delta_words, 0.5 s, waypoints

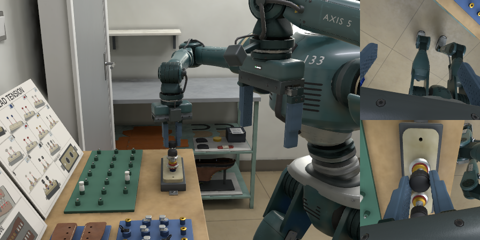R -27 419 1130, 0 100 0, 96 0 28, 26. L 144 217 646, 0 100 0, -44 0 90, 110. Base. Camera 518, 0 30 96, 100 1 0

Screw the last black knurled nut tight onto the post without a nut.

R right 0 cw 70 close 8 B500500500
